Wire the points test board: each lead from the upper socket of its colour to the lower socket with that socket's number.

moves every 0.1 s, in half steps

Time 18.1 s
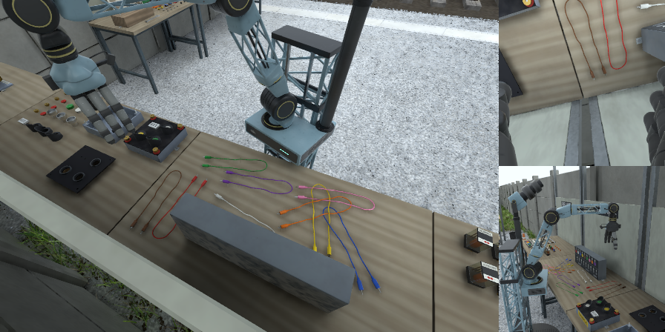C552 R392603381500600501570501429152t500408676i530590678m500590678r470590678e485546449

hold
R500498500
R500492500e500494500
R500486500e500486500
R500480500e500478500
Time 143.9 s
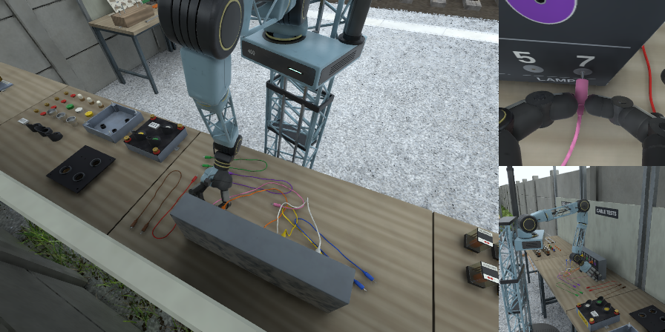C552 R456697355468575442411497545006t500484658i530593677m500513661r470593677e479535362

Rt500509495m500482488
Rt500511494m500479486
R500500500t500513493m500477484
hold
hold
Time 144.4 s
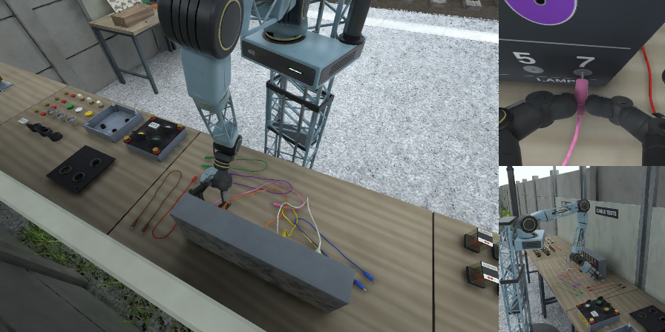C552 R456697354468575442411497545006t500484658i530595676m500513661r470595676e479535362

hold
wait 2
R498500496t500509495i500497501m500482488r500497501
R496500492t500508496i500498501m500484490
R494498488i500499500m500483489r500499500
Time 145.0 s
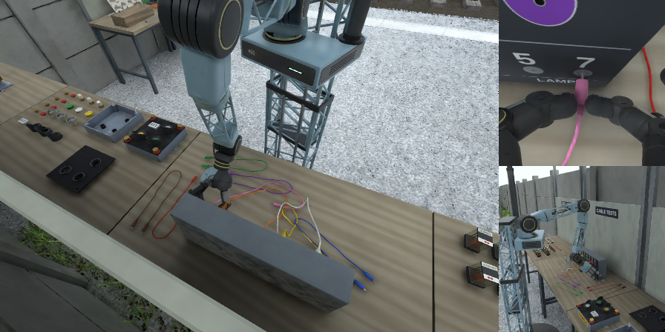C552 R455697354468575442411497545006t500484658i530593677m500513661r470592677e479535362

R494498488t500507496m500486491
R496500492t500503499m500495498
Rt500499500m500500501
Rm500501500
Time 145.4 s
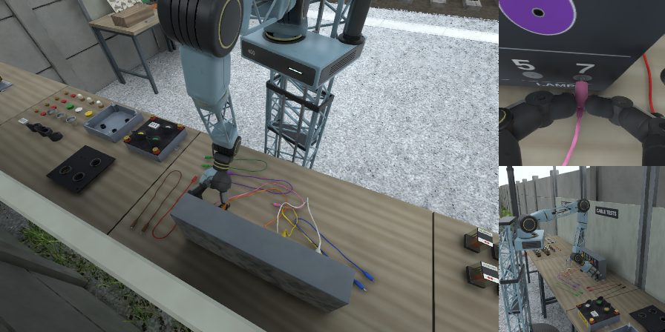C552 R455697353468575442411497545006t500483658i530593677m500513661r470593676e479534362

Rt500499500m500502500
Rt500498500
R500500500t500496500m500504500
Rt500497500
Rt500499500i500511495r500511495
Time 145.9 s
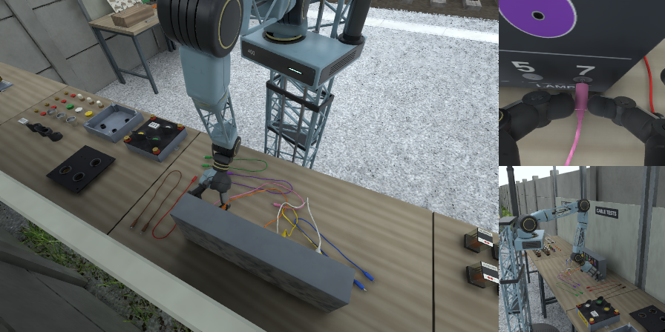C552 R455697353468575442411497545013t500480658i530593677m500516661r470593676e479534362

Ri500517491r500520489
Ri500521488m500500499r500518490
R502502504i500519488r500516490
R502502507503500500500i500515489r500512491
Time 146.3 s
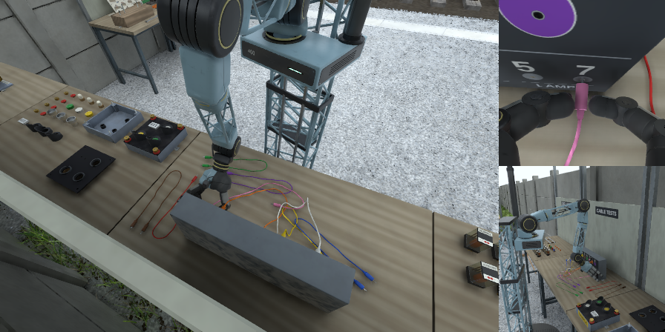C552 R455697353468575442411497545013t500480658i530614666m500517660r470612666e479534362

R504504511503502500500i500510492r500511492
R506508512t500502500i500505495m500498500r500509493
R506512512501502498500t500505500m500495500r500505496
R504512508
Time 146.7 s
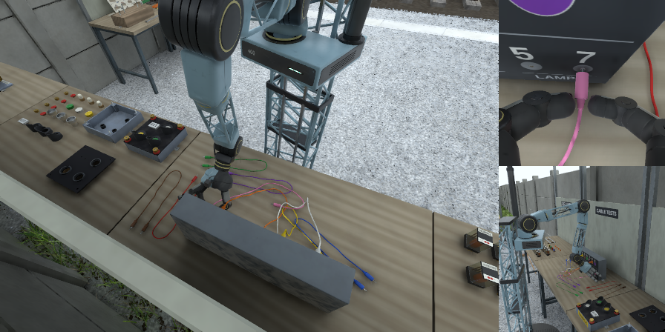C552 R456699355468576444411497546010t500482658i530620661m500515660r470624657e479536362

Rt500505500m500495500
Rt500504500m500495500
Rt500499500m500498500
Rt500506496i500503497m500489494r500497502
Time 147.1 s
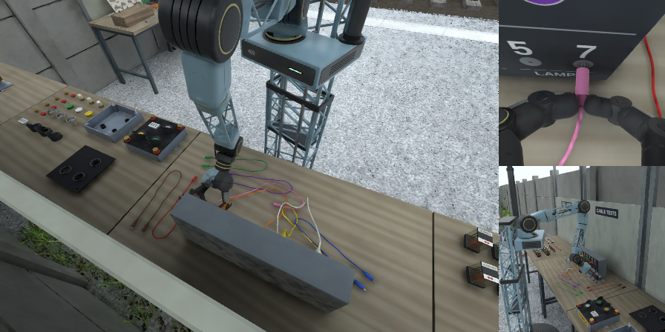C552 R456700356468576444411497546003t500485659i530620661m500512661r470624657e478536362

Rt500513491i500499500m500479486r500493506
Rt500518488i500496503m500472480r500493506
Rt500516489i500494504m500475482r500492506
R498500499t500513493i500494504m500480487r500492506
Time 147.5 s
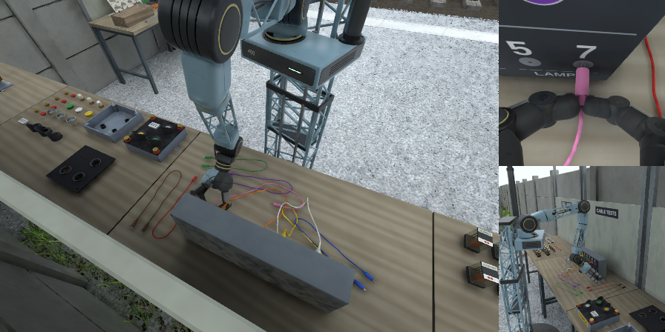C552 R456700356468576444411497546000t500487657i530610669m500510660r470616664e478536362

R498500496t500509495i500494504m500485491r500492506
R496500492i500499501m500486492r500492505
R494502488t500511494m500483490r500492505
R492502484500500500500t500512493i500504497m500480488r500492505
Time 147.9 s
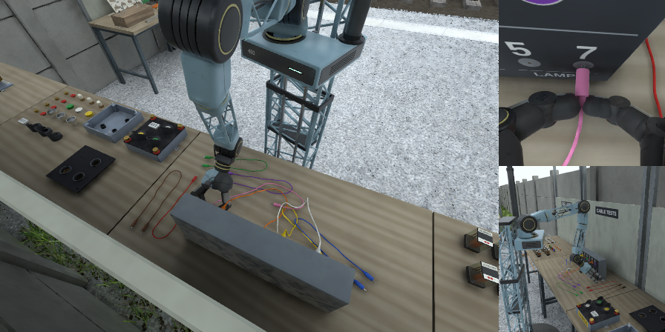C552 R456701355468577444411497546000t500487657i530605672m500510659r470606670e478537362

R492502481t500514492m500478486r500492505
R489502479t500515491m500476484r500492504
R488502476t500517490m500474482r500495502
R488500473r500497501
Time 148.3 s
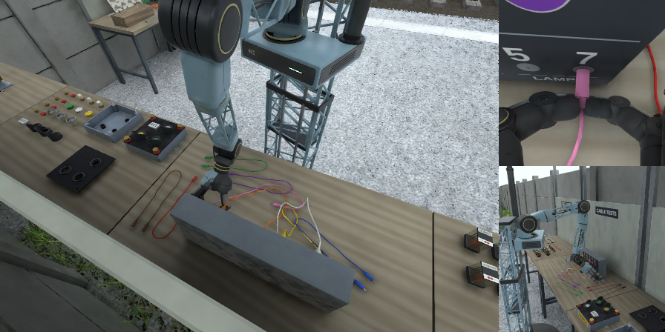C552 R455701354468577444411497546000t500488655i530602674m500510658r470598675e478537362

R490500477t500516491m500474483r500496501
Rm500474484e511496496
hold
hold
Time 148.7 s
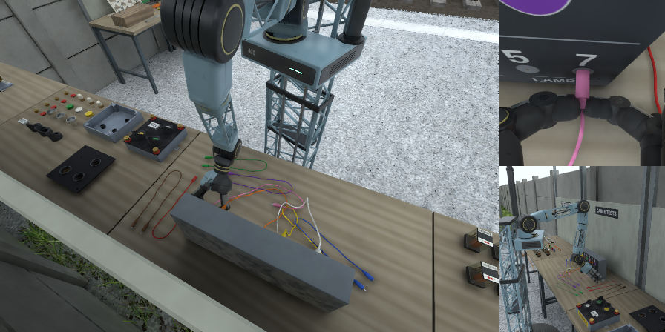C552 R455701353468577444412497547000t500488655i530602674m500510657r470594676e479537361

R494498485t500515492r500501500
R497496490t500510495m500481490r500508496
R499496494t500501500i500513492m500496498r500520489
R500496497t500494502i500519487m500506502r500523486
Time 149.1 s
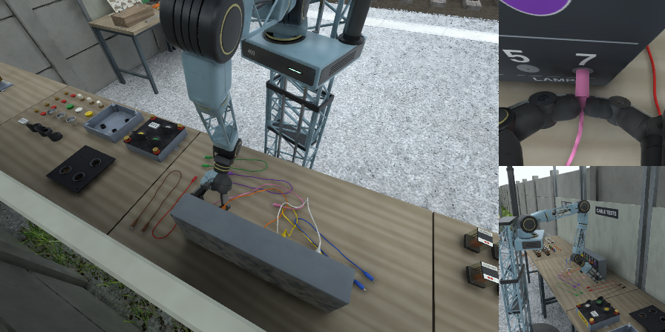C552 R455700354468576444411497546001t500487656i530605672m500510658r470606670e479536361

R501496498t500493502i500518487m500508502r500520487
R502498501t500493502m500508502r500514489
hold
Rt500499501i500505496m500501501r500505496
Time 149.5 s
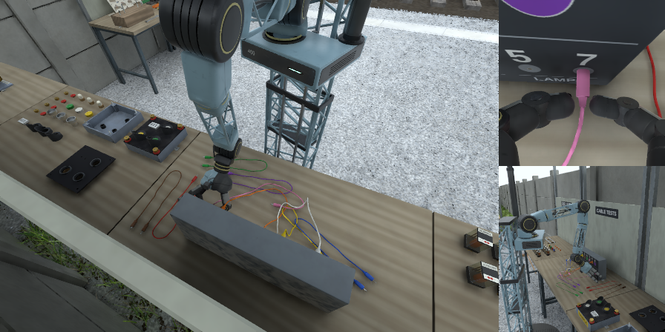C552 R455700354468576444411497546015t500480658i530619662m500518660r470623658e479536362

Ri500505496m500499500
Rt500501500i500505496
R503496502i500503497
R506474515502504501500
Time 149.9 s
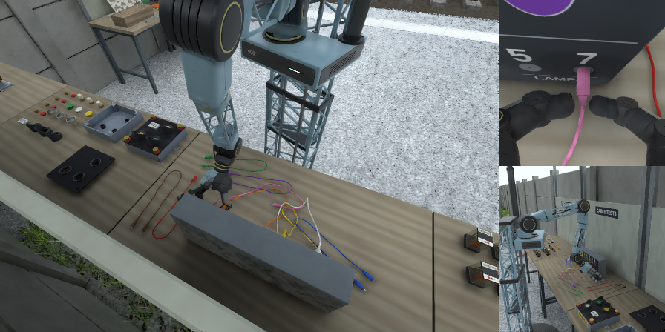C552 R456699355468577444412497547013t500481658i530623658m500517660r470625657e479536362

R514448528503506500500
R525424537504512495500e519418515
R536414542505520494500t500498500m500502500e535404517
R551414539506526495500t500495500m500505500e555398514
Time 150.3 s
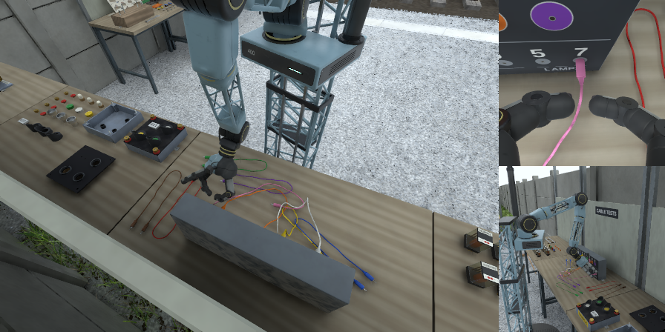C552 R462683363464579451417498556015t500480658i530624657m500518660r470625657e483520364

R564420534508530496500e573402513
R581430526508532496500e594410509
R591442522508534496500e612422505
R599458513507534498500e623440501
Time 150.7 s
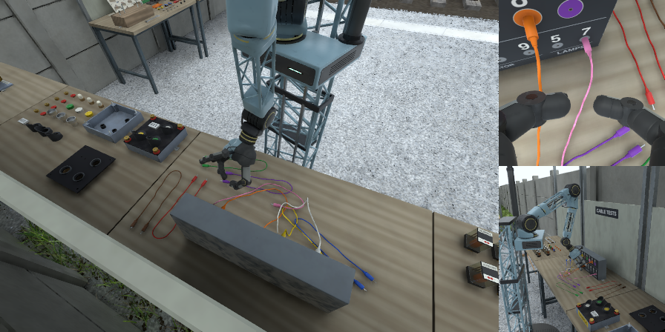C552 R479669368456582464433496574023t500476658i530624657m500522660r470625657e502501366

R603472503507534498500e630456501
R601490499506534499500e632474498
R599502495504532501500
R597512491504530501500
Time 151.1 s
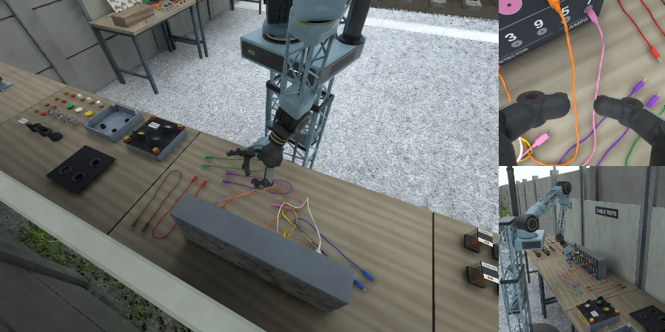C552 R499667368449583478452494587023t500476658i530624657m500522660r470625657e528495366

R594522489505532504500
R591532487505532504500
R592546485504532505500e566548480
R587558486502534507500
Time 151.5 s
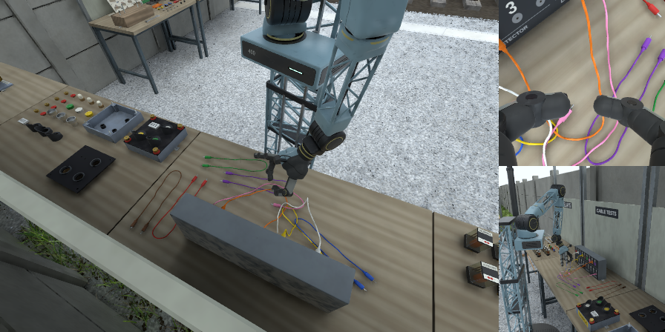C552 R518675366443582493474491596023t500476658i530624657m500522660r470625657e547501364

R577572486501536508500
R571584486501536508500
R553588490500532510500
R532584494500528510500
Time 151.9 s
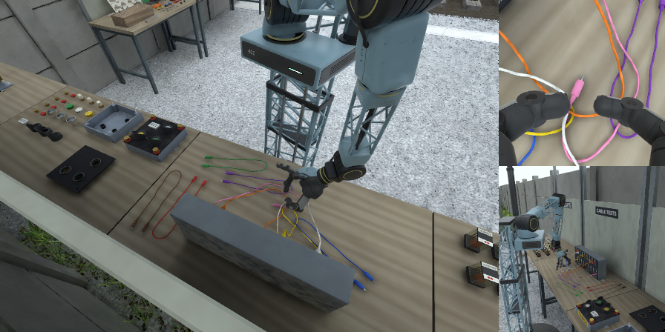C552 R531692364436577508500489599023t500476658i530624657m500522660r470625657e555522356

R516572499498522509500
R506558499500518507500
R500534500499510504500
hold
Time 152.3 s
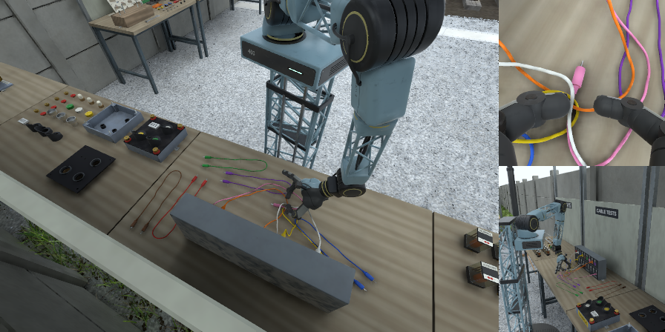C552 R532703363434573515512490599023t500476658i530624657m500522660r470625657e555538352

R499500502
hold
hold
R488506499498498493500
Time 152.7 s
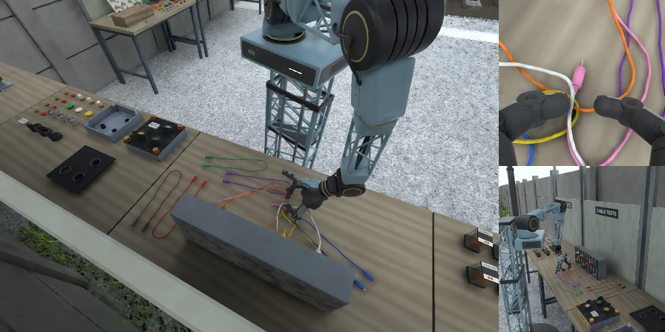C552 R532703363434574515511490599023t500476658i530624657m500522660r470625657e556538352

R476512499495496486500
R466514502497496485500
R467516500497496488500
R477520500498498493500
